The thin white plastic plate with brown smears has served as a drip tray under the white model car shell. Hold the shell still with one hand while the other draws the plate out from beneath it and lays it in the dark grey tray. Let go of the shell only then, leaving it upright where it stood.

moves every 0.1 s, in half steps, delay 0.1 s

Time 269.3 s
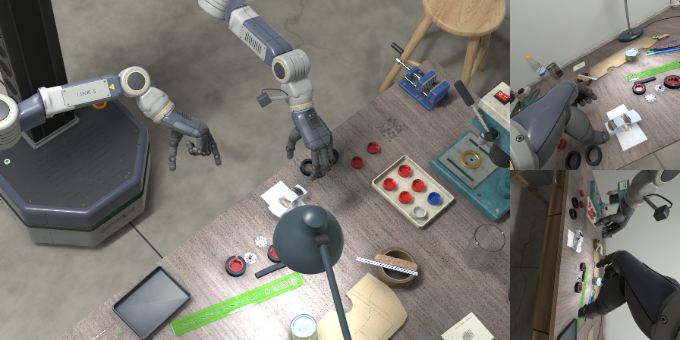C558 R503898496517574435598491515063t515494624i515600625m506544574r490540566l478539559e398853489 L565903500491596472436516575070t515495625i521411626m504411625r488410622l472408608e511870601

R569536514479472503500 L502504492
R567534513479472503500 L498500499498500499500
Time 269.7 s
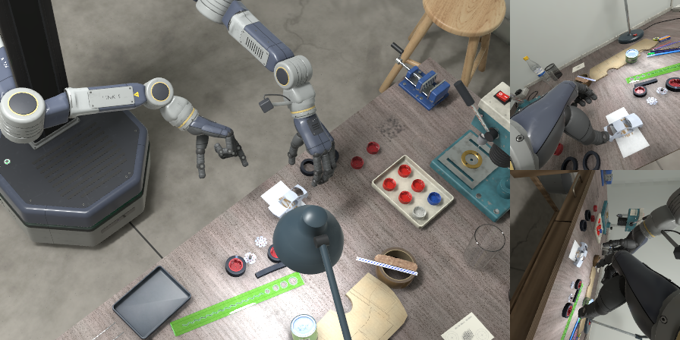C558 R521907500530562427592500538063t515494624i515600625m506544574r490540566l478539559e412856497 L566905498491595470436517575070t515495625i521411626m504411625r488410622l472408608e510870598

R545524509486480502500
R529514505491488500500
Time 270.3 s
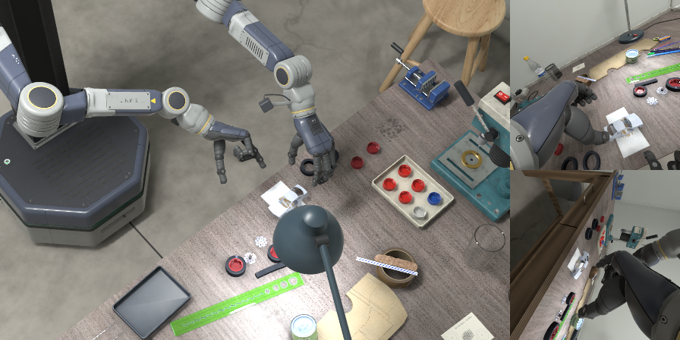C558 R530911501537555426588505548063t515494624i515600625m506544574r490540566l478539559e417858501 L566905499491595470436517575070t515495625i521411626m504411625r488410622l472408608e510870598

hold
hold
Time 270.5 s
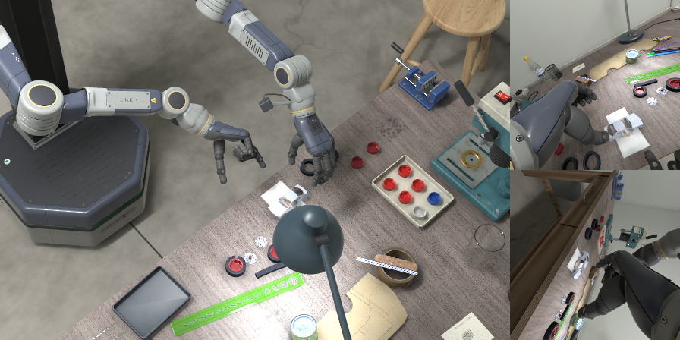C558 R529911501537555426588505548063t515494624i515600625m506544574r490540566l478539559e417857502 L566904499491595470436517575070t515495625i521411626m504411625r488410622l472408608e510869598

hold
L496496500
R496496500 L495494502
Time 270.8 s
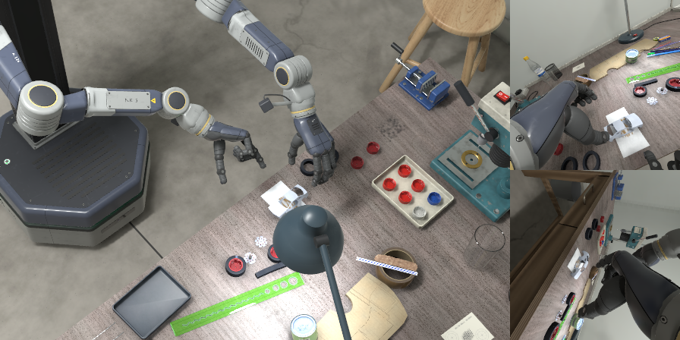C558 R530911501537555426588505548063t515494624i515600625m506544574r490540566l478539559e417857502 L566905498491595470436517575070t515495625i521411626m504411625r488410622l472408608e510869598

L495494502
R496496500
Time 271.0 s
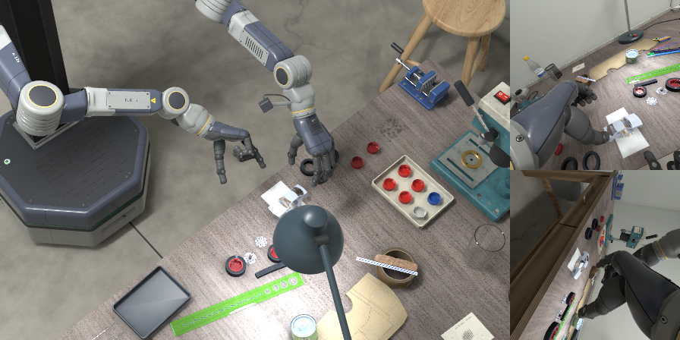C558 R529911501537555426588505548063t515494624i515600625m506544574r490540566l478539559e417857501 L565904498491595470436517575070t515495625i521411626m504411625r488410622l472408608e510869598

hold
hold
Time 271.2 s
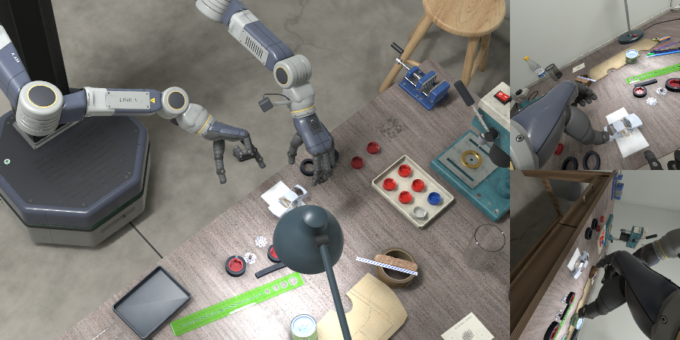C558 R529911501537555426588505548063t515494624i515600625m506544574r490540566l478539559e417857501 L565904499491595470436517575070t515495625i521411626m504411625r488410622l472408608e510869598

R497500501
R497510501e502512501 L495508502e500510496
R497526501e502528501 L495524502e500526496
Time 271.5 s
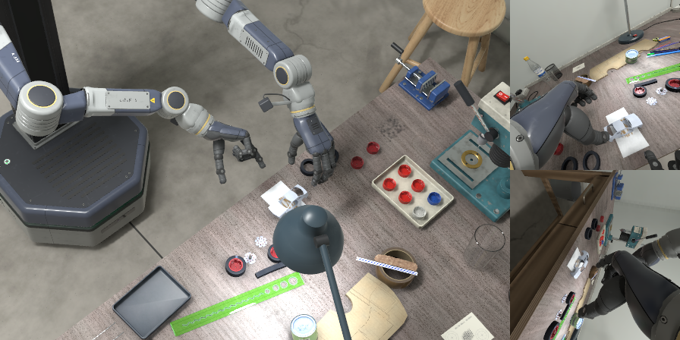C558 R529911501537555426588505548063t515494624i515600625m506544574r490540566l478539559e417858501 L565904498491595470436517575070t515495625i521411626m504411625r488410622l472408608e510870598

R497538501e502540501 L497538501e498538495
R497542501e502544501 L497544501e496542494
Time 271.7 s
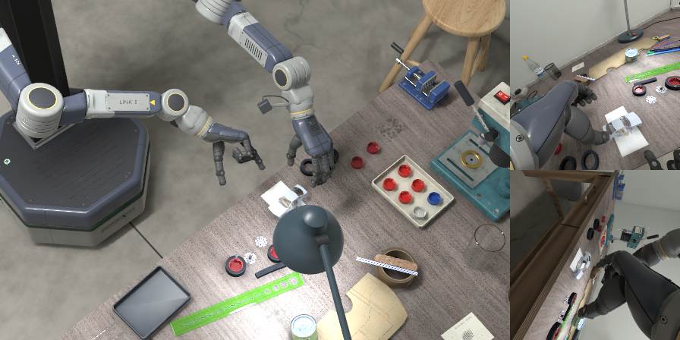C558 R529914501537555426588505548063t515494624i515600625m506544574r490540566l478539559e417860501 L565907499491595470436517575070t515495625i521411626m504411625r488410622l472408608e510872598

R497540501e502542501 L497540501e498540495
R497530501e502536501 L497528501e500532496
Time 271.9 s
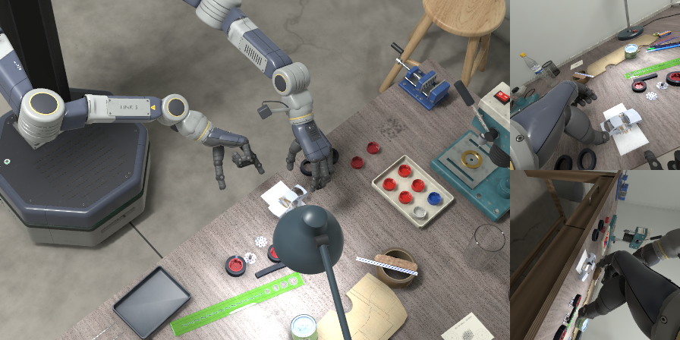C558 R529919501537555426588505548063t515494624i515600625m506544574r490540566l478539559e417865501 L565912499491595471436517575070t515495625i521411626m504411625r488410622l472408608e510877598

R497514501e502520501 L497512501e498516495
hold
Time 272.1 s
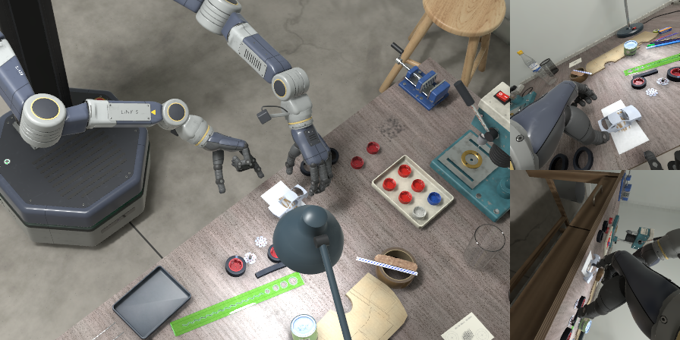C558 R529923501537555426588505548063t515494624i515600625m506544574r490540566l478539559e417869501 L565916498491595470436517575070t515495625i521411626m504411625r488410622l472408608e510881598

hold
hold
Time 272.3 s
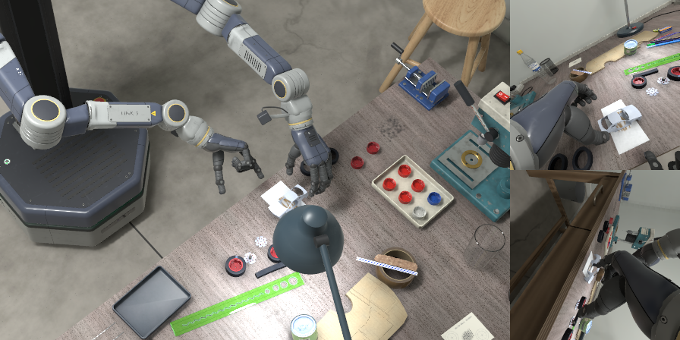C558 R529923501537555426588505548063t515494624i515600625m506544574r490540566l478539559e417869501 L565916498491595470436517575070t515495625i521411626m504411625r488410622l472408608e510882598

hold
R507502495496494498500 L493516496t500498500i500501500m500503500r500503500l500504501
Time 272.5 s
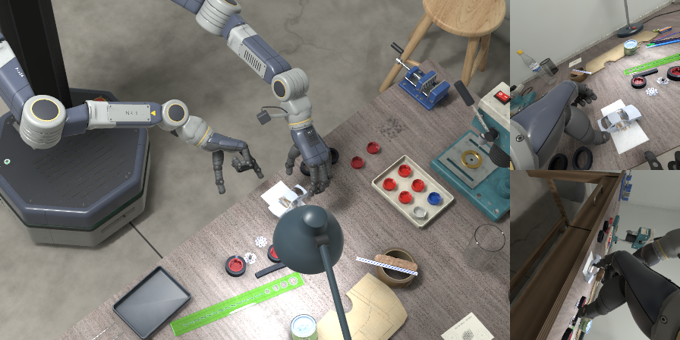C558 R529923501537555426588505548063t515494624i515600625m506544574r490540566l478539559e417869501 L565916498491595470436517575070t515495625i521411626m504411625r488410622l472408608e510882598

R515504487492490494500 L487532494502500501500t500496500i500504500m500505500r500505500l500506501
R522510477487486489500 L488544492504500502500t500496500m500505500r500505500l500506500
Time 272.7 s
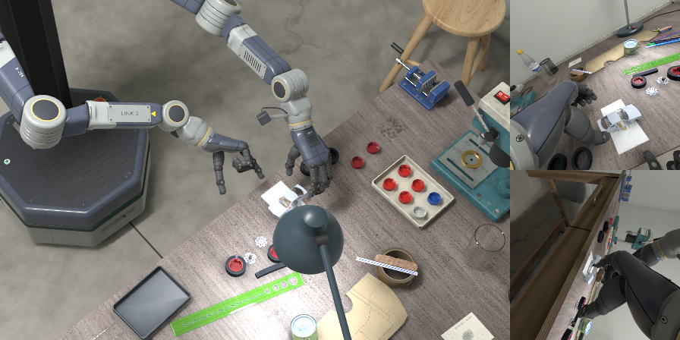C558 R530924500539554426587505549063t515494624i515600625m506544574r490540566l478539559e417870501 L565918498491595470436517575069t515495625i521411626m504411625r488411622l472410609e510882598

R528512474484480488500 L490546493504500502500t500496500i500504500m500505500r500505500l500504500
R531516473482478487500 L491536496501500503500t500496500i500504500m500505500r500505500l500504500
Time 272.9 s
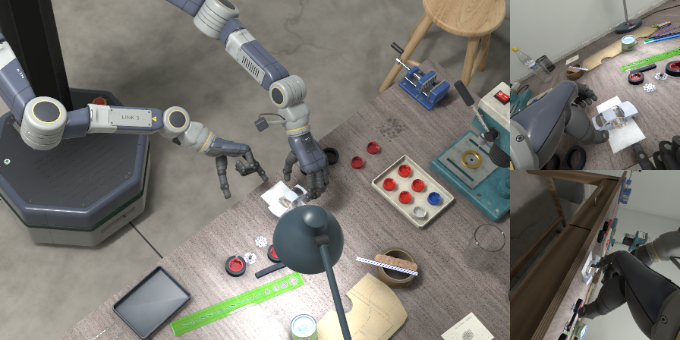C558 R534925497547548426583504555063t515494624i515600625m506544574r490540566l478539559e417874502 L564924497490596472436515575062t515492625i521414626m504416625r488415622l473416609e508884595

R530518475482480487500 L496522500501500503500t500496500i500504500m500505500r500505500l500505500
R523522480484482488500 L496510503t500496500i500504500m500505500r500505500
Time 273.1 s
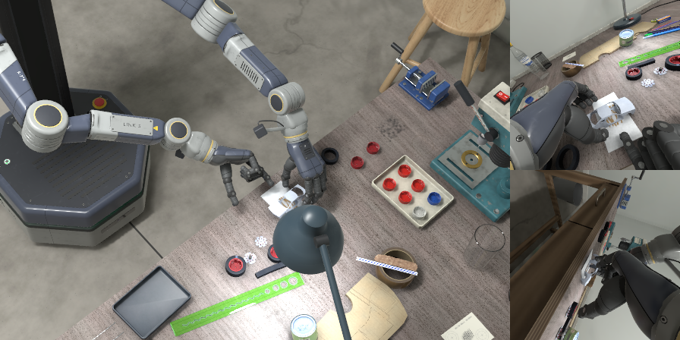C558 R537926495553542426580504560063t515494624i515600625m506544574r490540566l478539559e417877503 L563928496489596472436515575058t515490625i521416626m504418625r488418622l473417609e507885595

R517524484487484489500 Lt500496500i500505500m500505500r500505500l500504500
R511522487492492494500 Lt500496500i500505500m500505500r500505500l500505500
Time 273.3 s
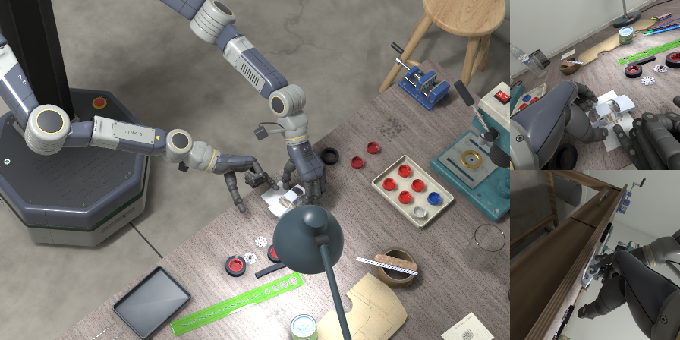C558 R541928492560535428576505565063t515494624i515600625m506544574r490540566l478539559e417884505 L563929496489596473435514575053t515488625i521419626m504421625r488421622l473421609e507885594

R504518491496498498500 Lt500496500i500505500m500505500r500505500l500505500
R501512498 Lt500496500i500506500m500505500r500505500l500505500
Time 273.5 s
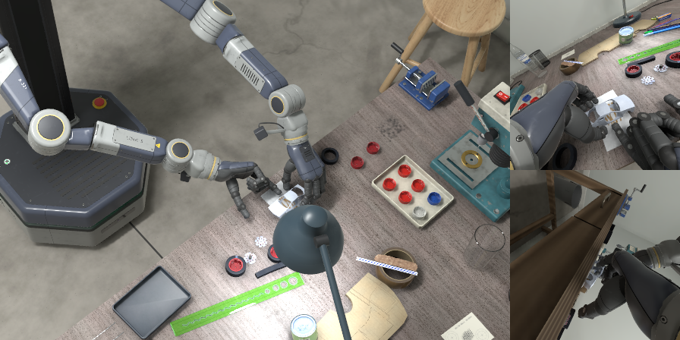C558 R543931491563531429573505568063t515494624i515600625m506544574r490540566l478539559e417890509 L563929496489596473435514575047t515485625i521422626m504424625r488424622l472423609e507885594

R498508499 Lt500495500i500506500m500505500r500505500l500505500
Ri501499501 L496498500t500495500i500506500m500505500r500505500l500505500
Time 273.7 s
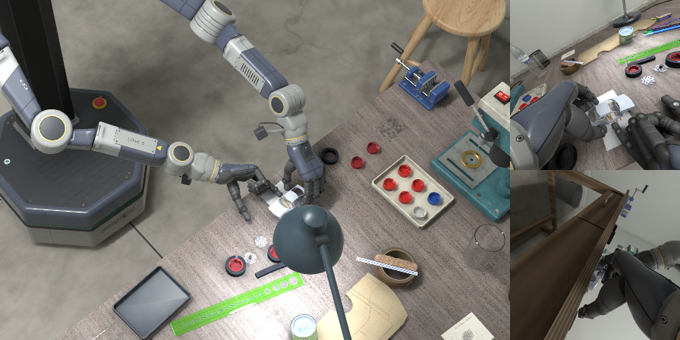C558 R543933490564531429573505568063t515494624i514600625m506544574r490540566l478539559e417893511 L563929497489596473435514575040t515482625i521427626m504428625r488428622l472427609e507885594

Lt500495500i500506500m500505500r500505500l500505500
Lt500495500i500506500m500505500r500505500l500505500
